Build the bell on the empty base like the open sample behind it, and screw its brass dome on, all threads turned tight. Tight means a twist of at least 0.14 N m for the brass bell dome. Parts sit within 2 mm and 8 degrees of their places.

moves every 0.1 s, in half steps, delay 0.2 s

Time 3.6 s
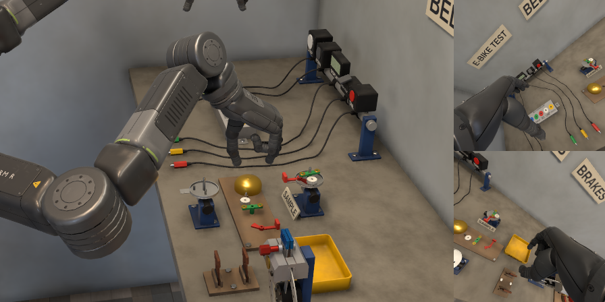C530 R519669529499600500598501518023t515520624i516571625m506544575r490540566l478539560e460646459 L498635634500600500401500485096t515512623i521394624m504394625r487393622l472396602e423630673

R533598563501498498500t501511497i501484496m500500497r500500498l501500498
R531596556501498498500t500502500i499498500m500500499r500500499l501500500
R527590548501498498500t501510498i501493498m500500499r500500499l500500499
R521578540501498498500t499497501i499507502m500500502r500500501l500500501
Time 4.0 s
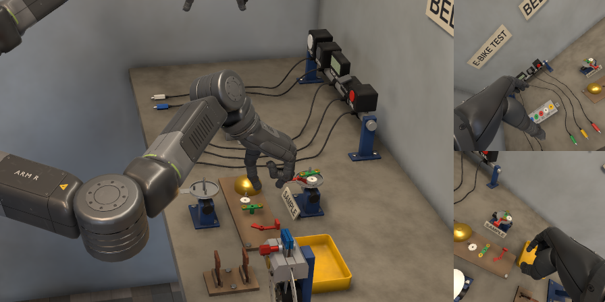C530 R528693544499600500598501521011t516528623i516563624m506544573r490540565l479539559e466656469 L498635634500600500401500485096t515512623i521394624m504394625r487393622l472396602e423629673

R516568530
R510550516
R503532505
R499516502
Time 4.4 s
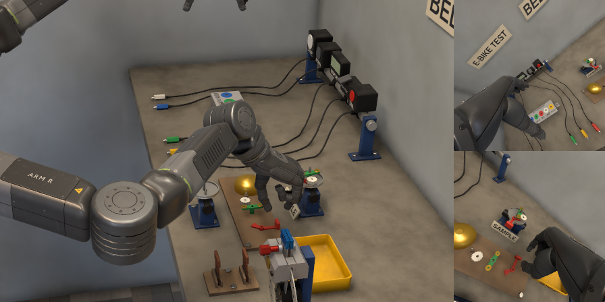C530 R531707550500600500598500521015t515526624i515567625m506544575r490540566l479539560e467663475 L498635634500600500401500485096t515512623i521394624m504394625r487393622l472396602e423629673

hold
R498498499
hold
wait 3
R497496497
